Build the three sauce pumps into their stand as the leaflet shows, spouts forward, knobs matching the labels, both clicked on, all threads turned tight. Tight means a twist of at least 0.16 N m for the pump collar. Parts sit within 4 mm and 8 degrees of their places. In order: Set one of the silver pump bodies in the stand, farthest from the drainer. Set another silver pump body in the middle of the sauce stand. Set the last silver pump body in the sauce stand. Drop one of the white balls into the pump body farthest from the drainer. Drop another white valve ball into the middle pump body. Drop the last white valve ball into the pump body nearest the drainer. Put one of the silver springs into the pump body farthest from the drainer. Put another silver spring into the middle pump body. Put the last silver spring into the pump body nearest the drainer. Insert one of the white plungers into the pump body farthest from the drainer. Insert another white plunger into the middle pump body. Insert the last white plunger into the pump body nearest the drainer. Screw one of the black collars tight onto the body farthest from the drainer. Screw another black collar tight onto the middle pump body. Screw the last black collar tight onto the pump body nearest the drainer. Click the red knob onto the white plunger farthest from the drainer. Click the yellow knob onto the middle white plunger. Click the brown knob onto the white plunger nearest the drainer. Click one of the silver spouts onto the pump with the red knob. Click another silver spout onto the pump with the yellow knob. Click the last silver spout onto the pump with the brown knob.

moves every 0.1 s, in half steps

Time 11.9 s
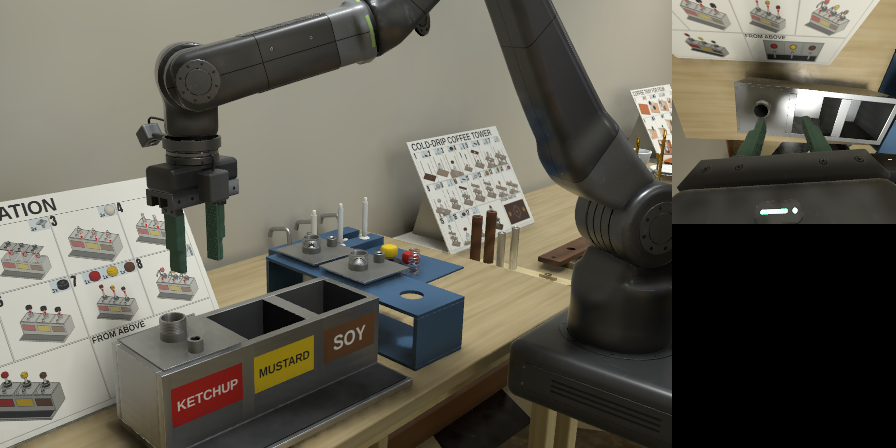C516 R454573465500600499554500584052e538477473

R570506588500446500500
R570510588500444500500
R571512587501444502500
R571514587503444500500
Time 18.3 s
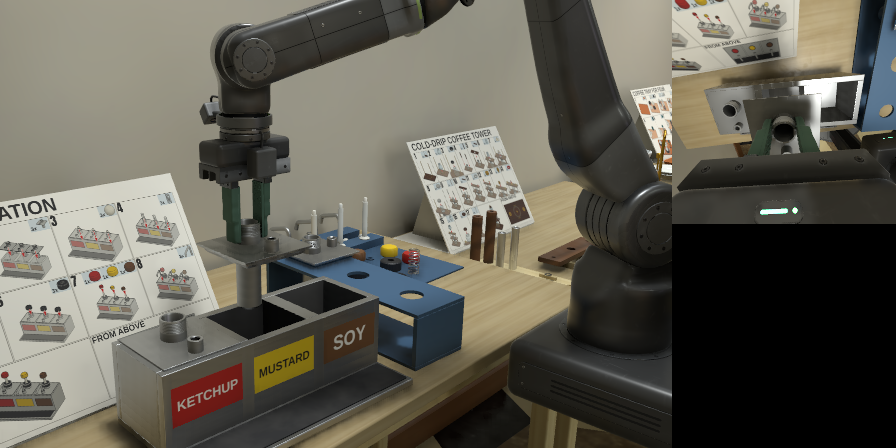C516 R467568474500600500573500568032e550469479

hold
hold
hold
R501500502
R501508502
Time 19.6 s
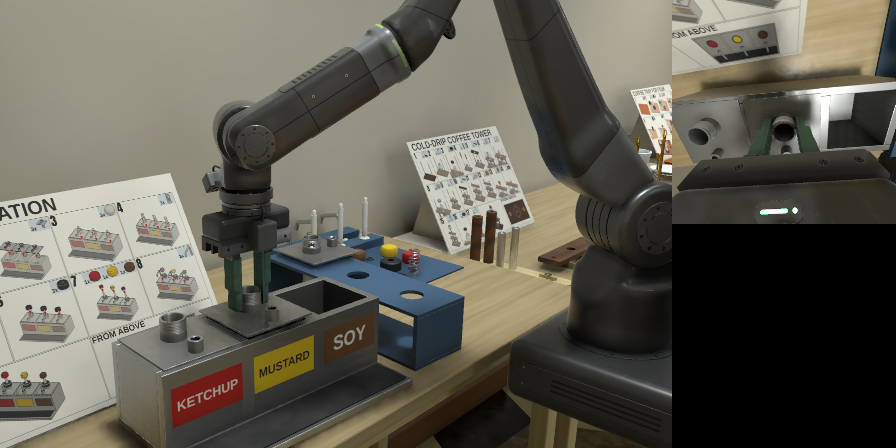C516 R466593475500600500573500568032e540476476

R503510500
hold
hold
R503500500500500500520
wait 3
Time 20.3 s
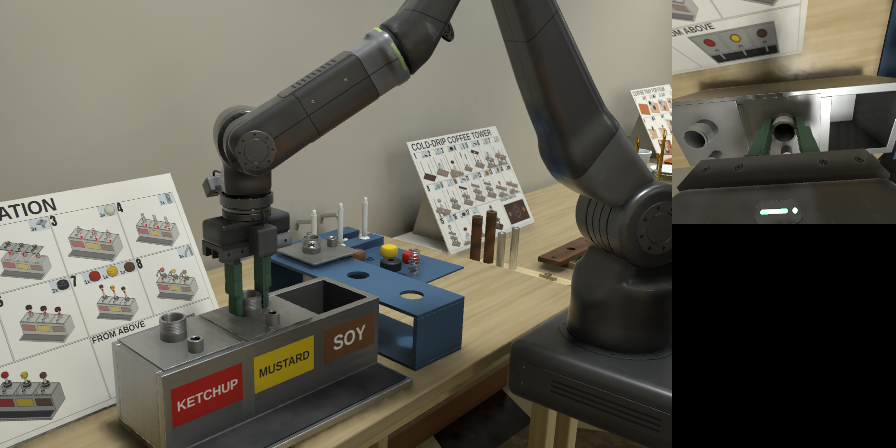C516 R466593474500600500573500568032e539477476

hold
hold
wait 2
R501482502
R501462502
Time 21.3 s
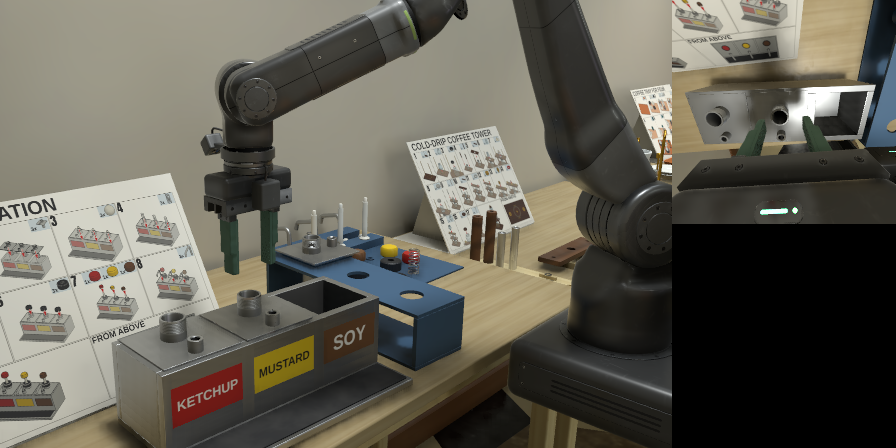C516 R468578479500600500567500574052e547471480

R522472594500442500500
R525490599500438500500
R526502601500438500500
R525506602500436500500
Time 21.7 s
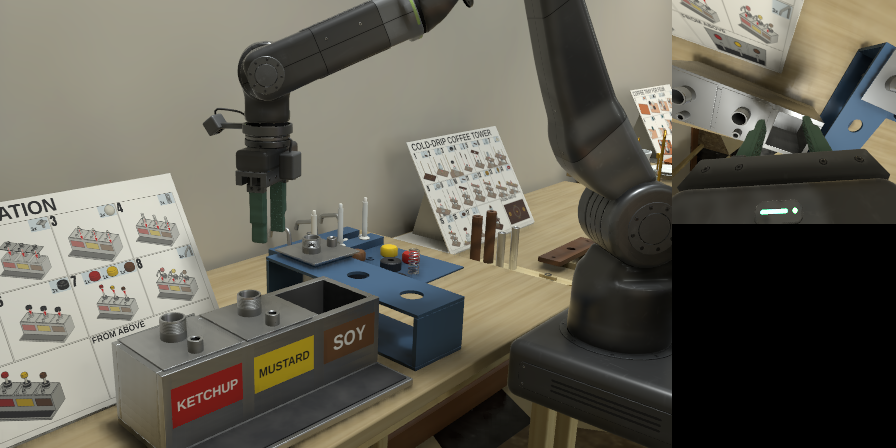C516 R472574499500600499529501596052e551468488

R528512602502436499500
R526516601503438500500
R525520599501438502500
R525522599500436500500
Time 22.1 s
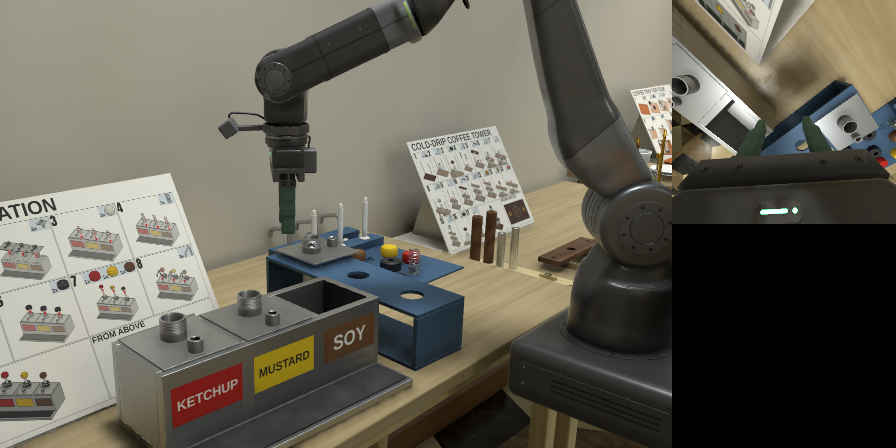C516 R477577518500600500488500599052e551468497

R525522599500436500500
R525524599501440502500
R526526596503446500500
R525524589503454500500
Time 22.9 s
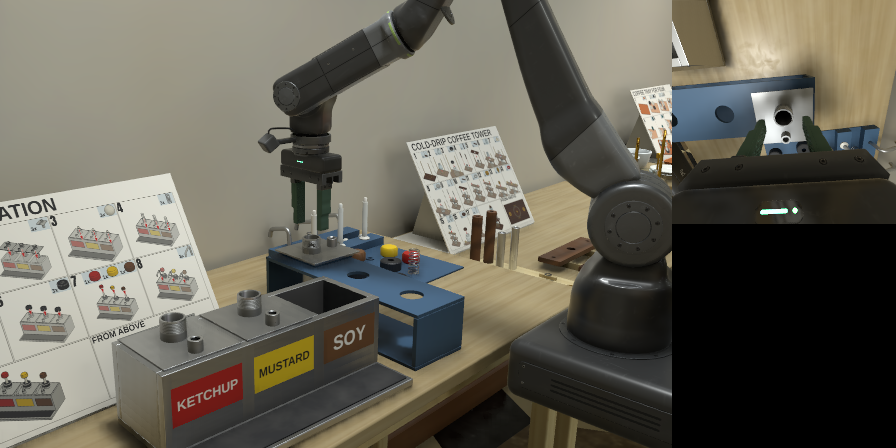C516 R485587553500600499432501573052e547472512

hold
hold
R502512499
R502526499
R502538499
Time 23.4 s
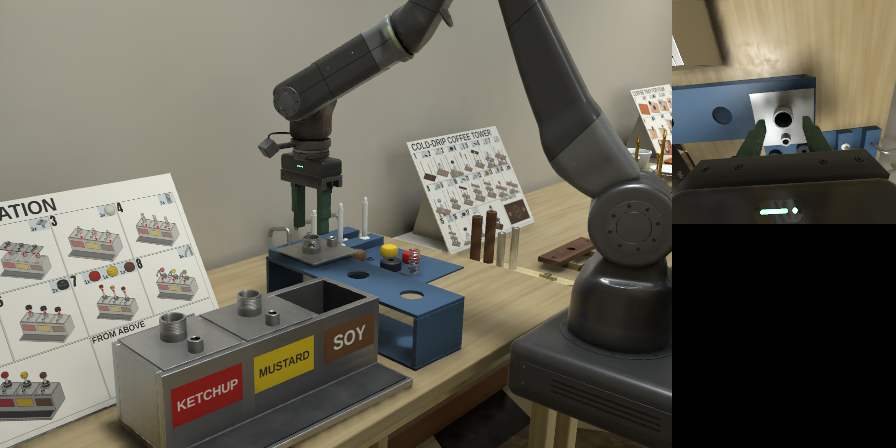C516 R485589553500600500432500573052e546473512

R504540499
R503534500
R502524499
R502510499
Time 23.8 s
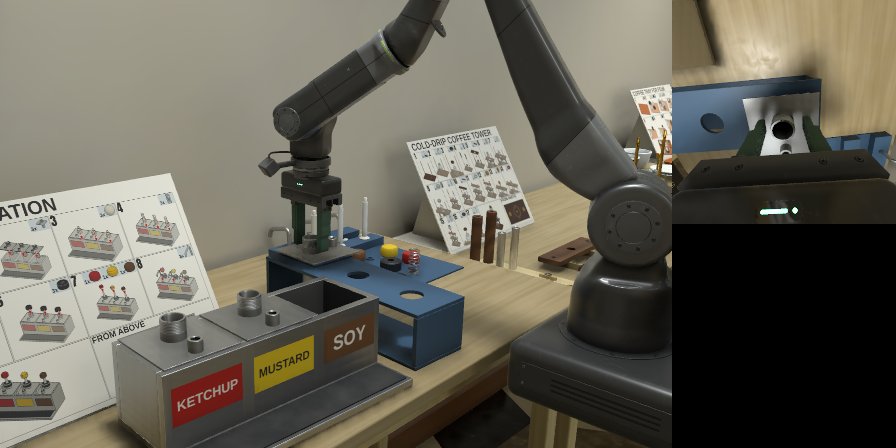C516 R485597553500600500432500573052e542476514

hold
R503498500
R503500500500500500460
R503500500500500500460
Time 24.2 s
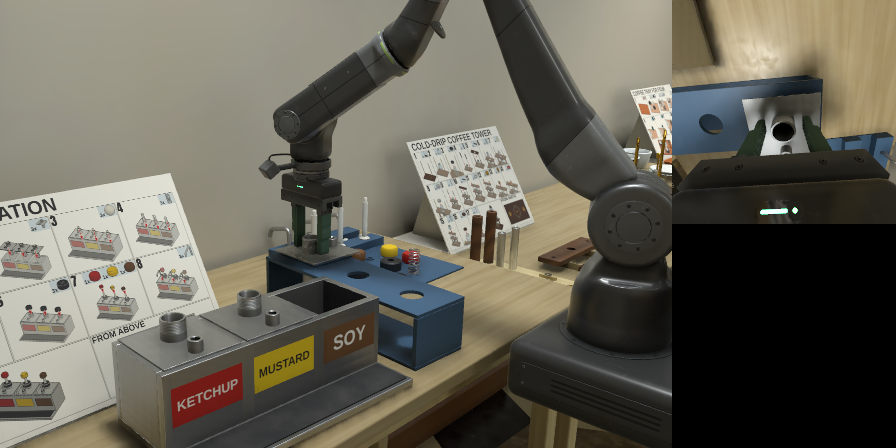C516 R485597553500600500432500573052e542476514

R502498499500500500460
hold
R502498499501500502460
hold
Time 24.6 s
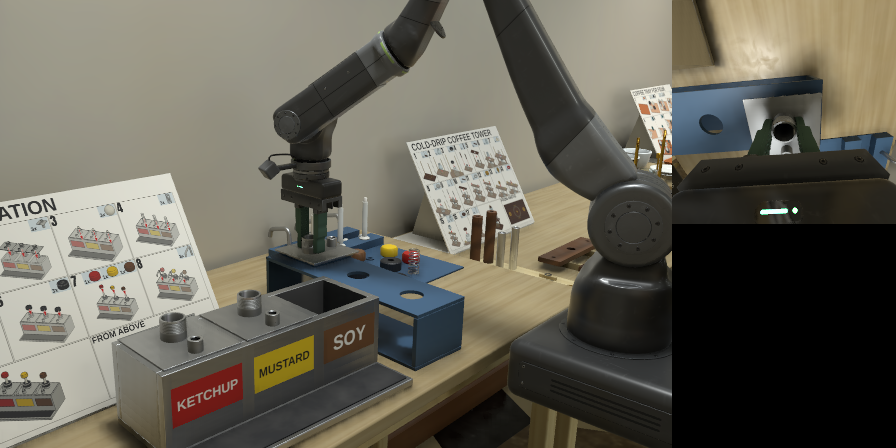C516 R485597553500600500432500573032e542476514

hold
R503498500500500500500
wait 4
R502482499
R502462499
R502430499
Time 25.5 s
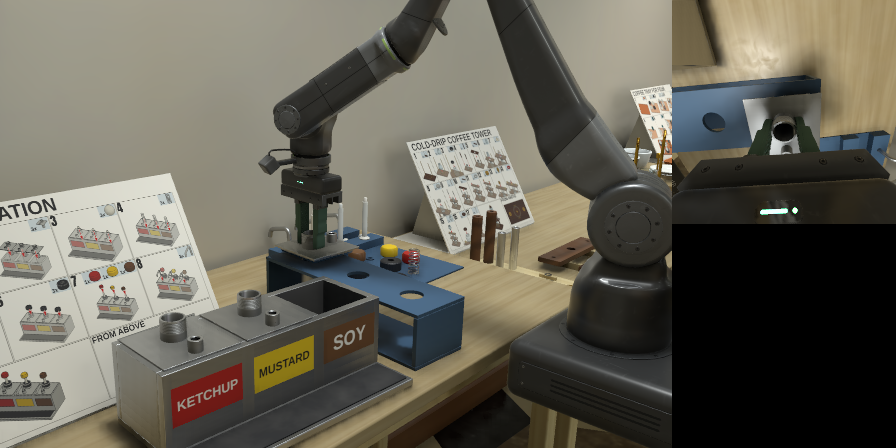C516 R485594553500600500432500573032e544475513

R503406500
R501394502
R502394496500504500500
R501404479500518500500
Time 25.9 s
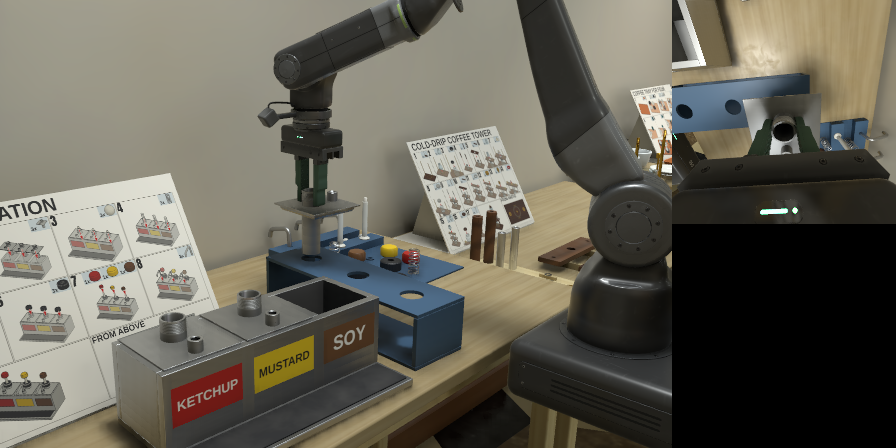C516 R485573553500600500433500574032e553469509

R504420456500536500500
R505446431500556500500
R506470415500572500500
R507486407500578500500
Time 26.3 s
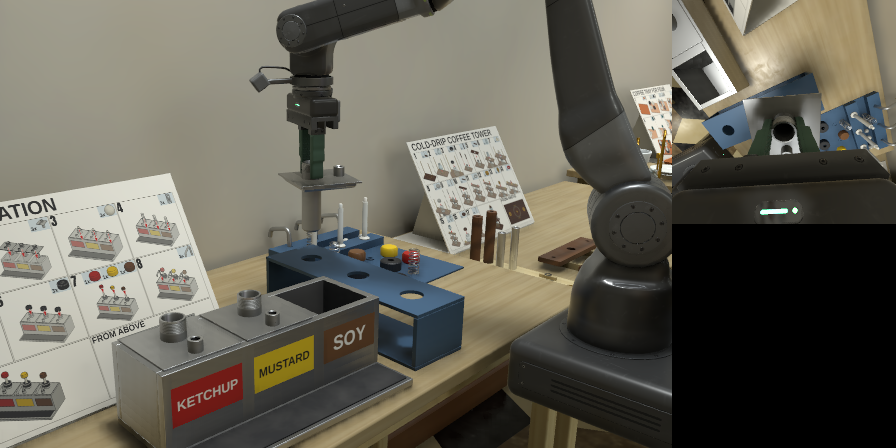C516 R486561539500600500466500594032e562464502

R506492405500578500500
R506498405498578501500
R507502407498580501500
R508506408500580500500
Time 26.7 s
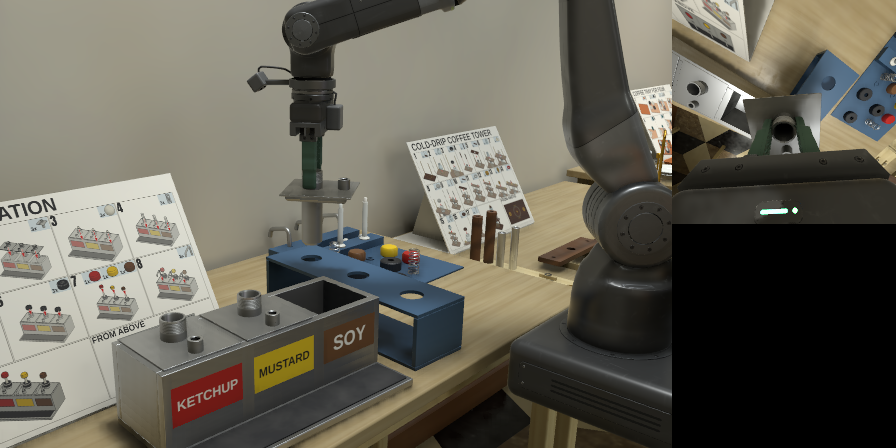C516 R487561521500600500517500599032e567462495

R507508407500578500500
R507516407497572500500
R507522414497560500500
R507526440500536500500
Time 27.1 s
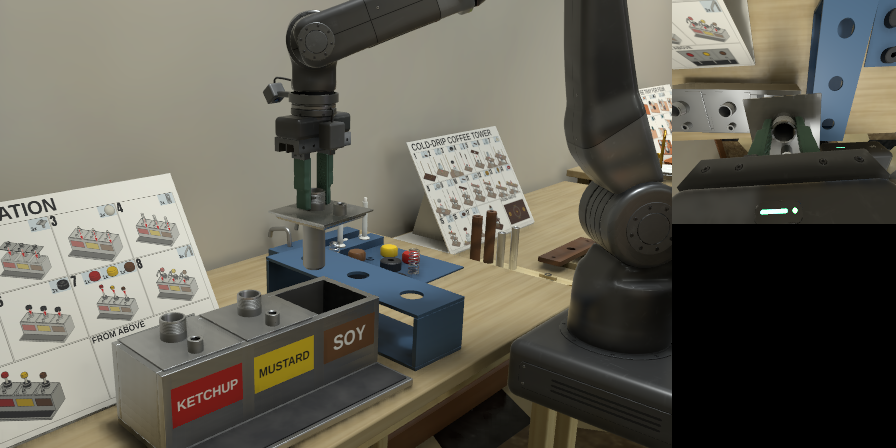C516 R488565499500600500569500572032e568461489

R503524465500514500500
R502516486
hold
hold
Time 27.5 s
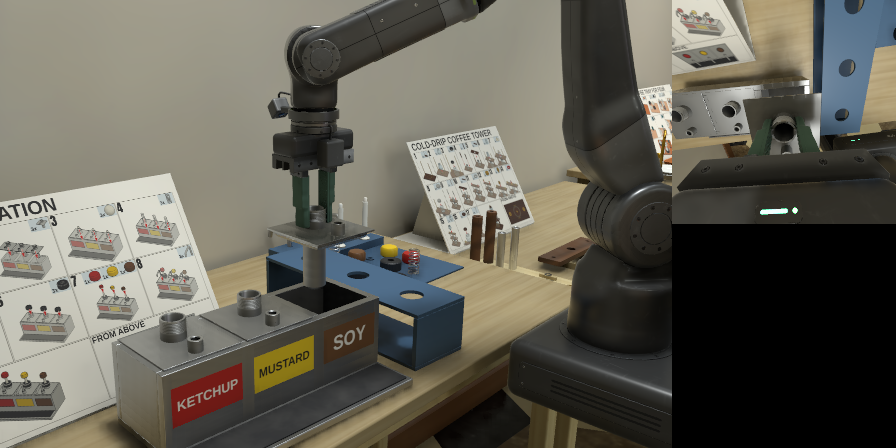C516 R488569494500600500574499568032e567462487

hold
hold
hold
R502496503
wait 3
R503500500
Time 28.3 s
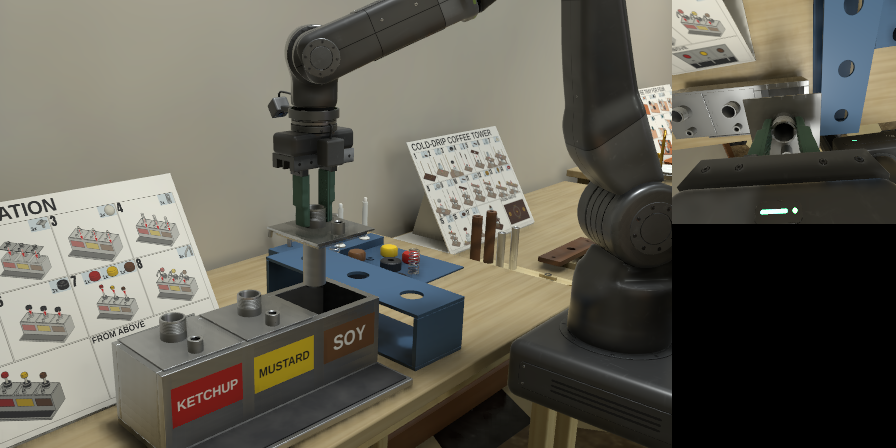C516 R488569495500600500573500568032e567462487

R503508500498498501500
R503534500
R503560500500500500500
R503580500
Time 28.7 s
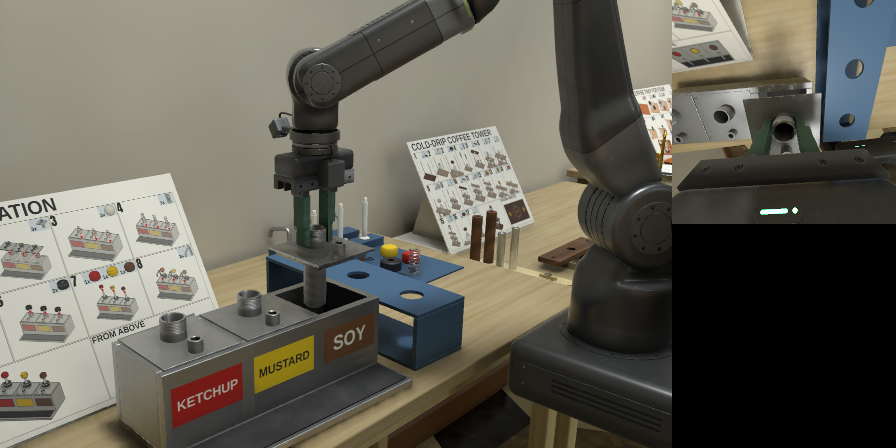C516 R488578495500600500573500568032e563463487

R502584499
R503564500
R503538500
R504524502
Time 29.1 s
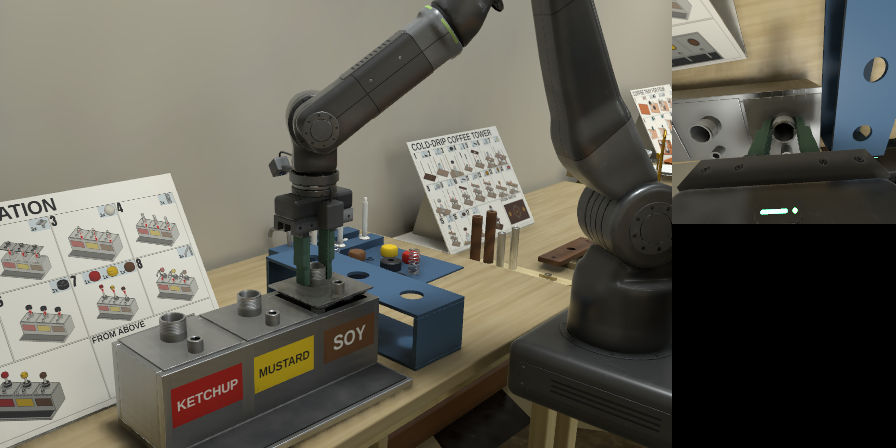C516 R488591495500600500573500568032e554467486

R503520500
R503512500
hold
hold
R503500500500500500520
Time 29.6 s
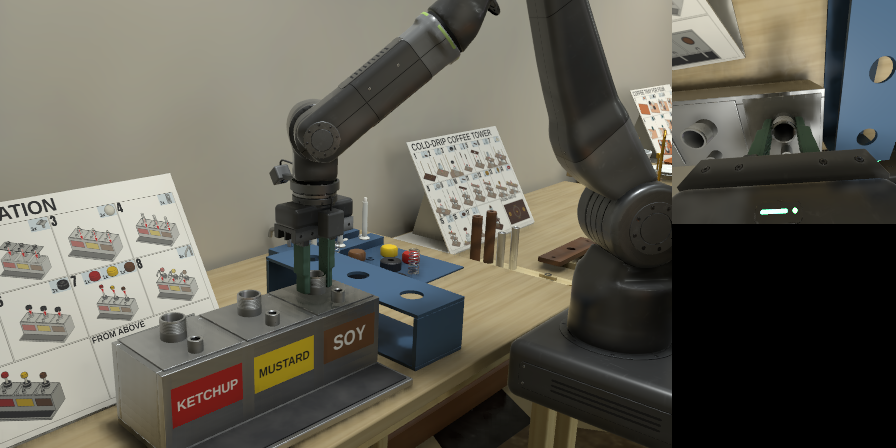C516 R488593495500600500573500568032e552468486

hold
hold
hold
hold
hold
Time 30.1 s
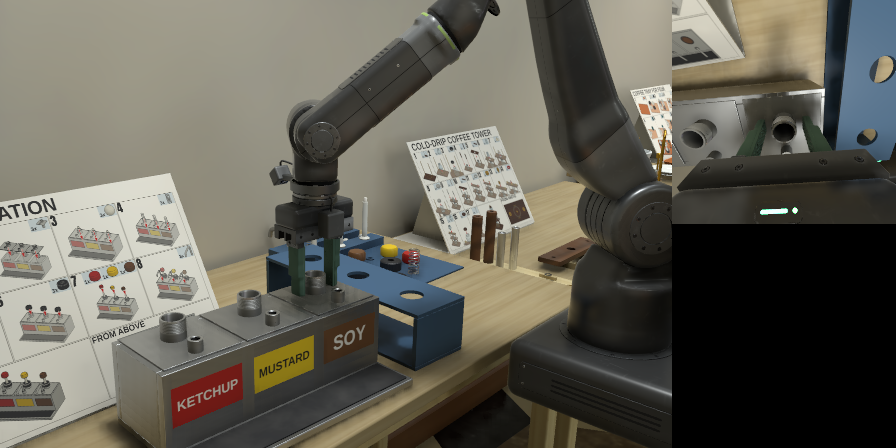C516 R488594495500600500573500568052e552468486

R501494502
R501480502
R501460502
R500434510
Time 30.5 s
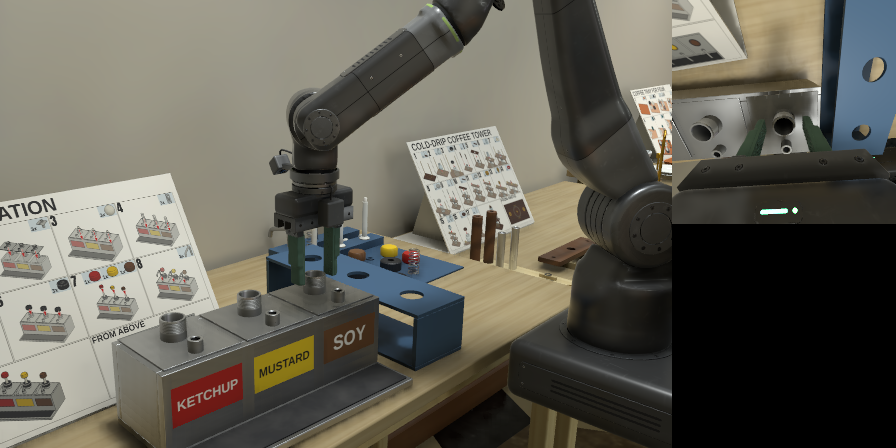C516 R488588495500600500573500568052e554467486

R497414522
R489422551
R483444581500498500473
R480464599
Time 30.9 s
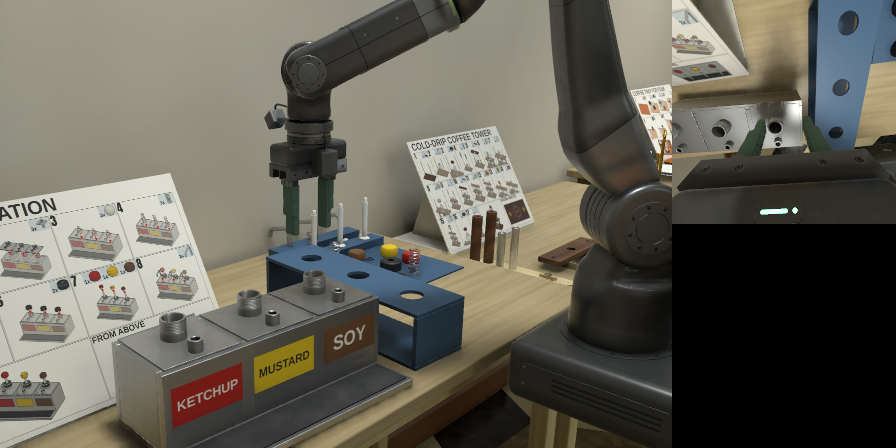C516 R486574505500600500573500569052e561463490

R482472605500498500500
R486480607
R487484608503498500500
R490488608503498500500
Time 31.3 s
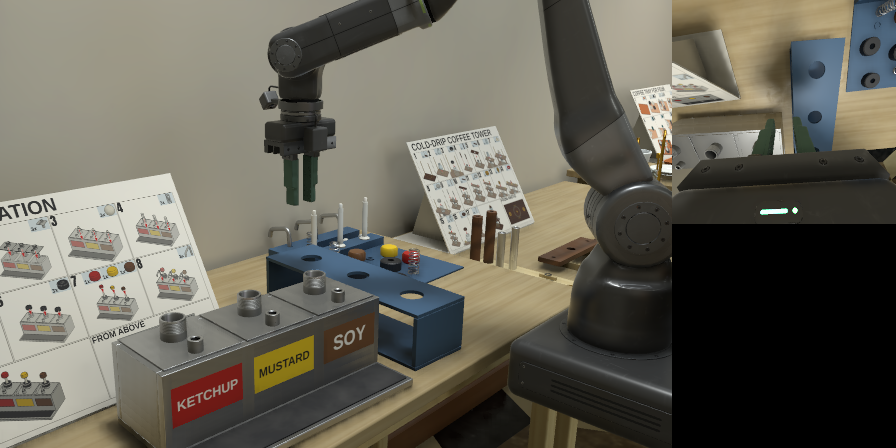C516 R482569531500600500571500570025e557465499

R491490607500498500500
R496494606500498500500
R500496608
R503498609503498500500
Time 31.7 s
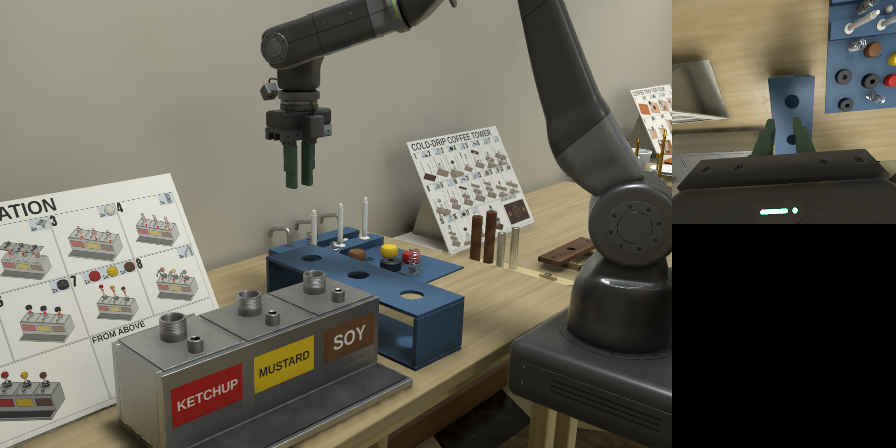C516 R480568554500600499571500571025e552469509

R504498608
R509500607500498500500
R511504607500498500500
R514506607501498502500
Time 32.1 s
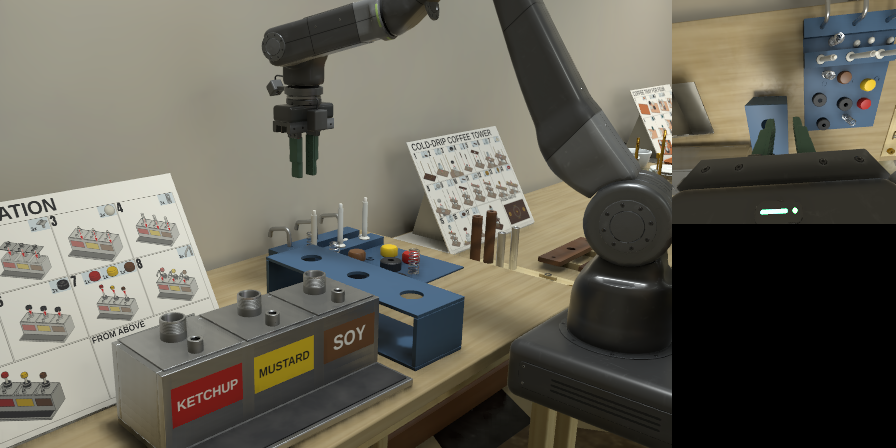C516 R482569577500600499569500572025e547474520

R516506606501498502500
R520508605
R522510604502498499500
R524512605502498499500
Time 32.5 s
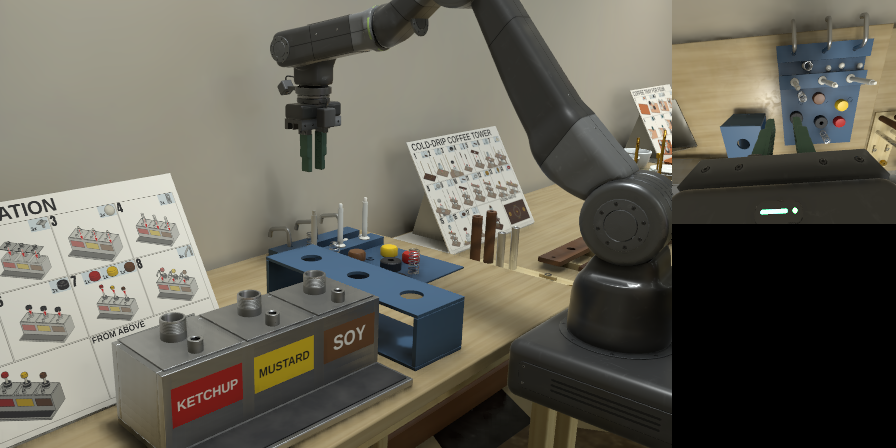C516 R486571600500600500568500573025e544482533

R526516603
R529520601501498502500
R531524600
R533532596
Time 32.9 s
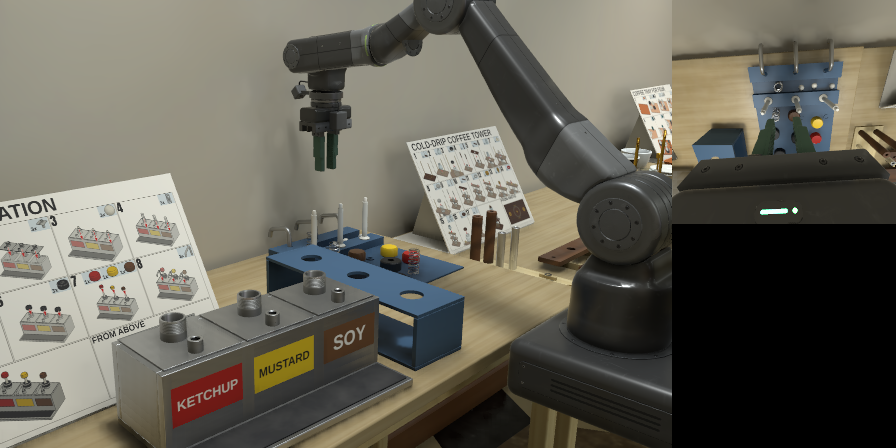C516 R492576623500600500567501574025e543492547

R531544587
R522568559
R512590529
R505600506
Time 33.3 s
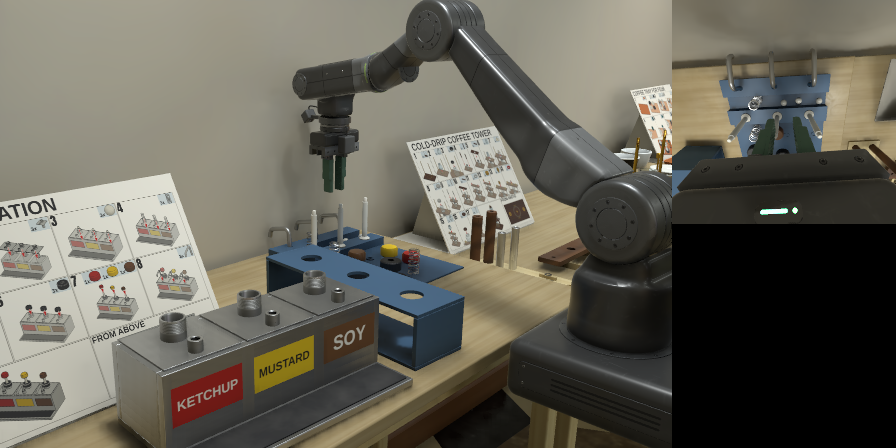C516 R496592634500600500567500574025e541503558

R502598499
R500576497
R500550497
R500522497
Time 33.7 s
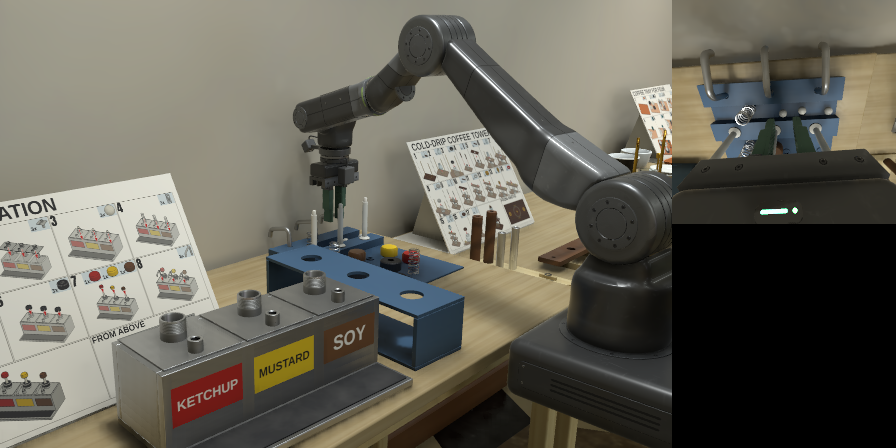C516 R496606634500600500568500574025e539509561

hold
hold
R502498499
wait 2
R500498497
R499498496
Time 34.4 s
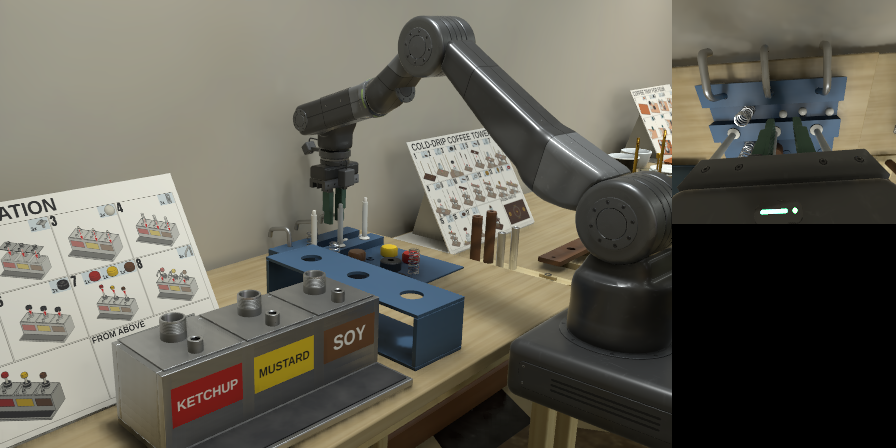C516 R496608634500600500568500574025e539509561

R499498496500498500500
hold
R502498499500500500500
hold
R502508499
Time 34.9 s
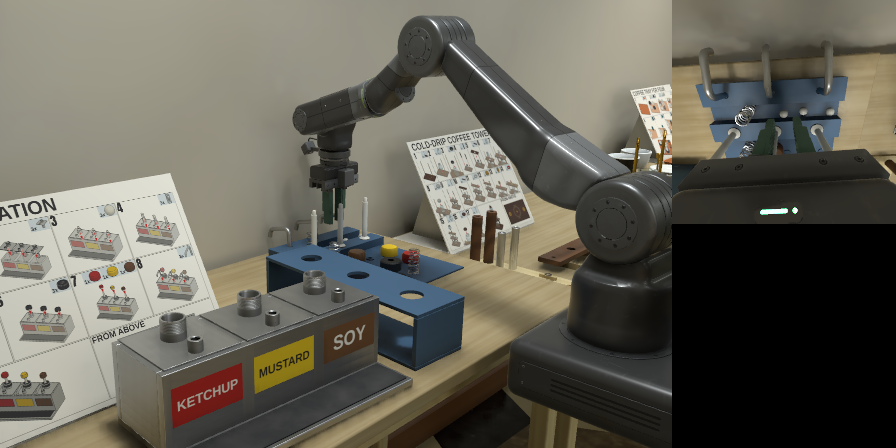C516 R496608633500600500567500574025e539509561

R500524497
R502544496
R502558496
R502556499
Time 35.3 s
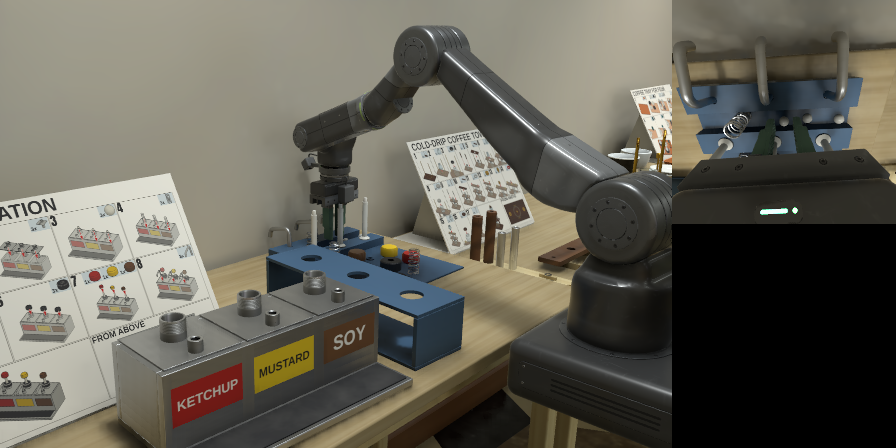C516 R496616633500600500567500574025e537513562

R500538500
R502520499
hold
hold
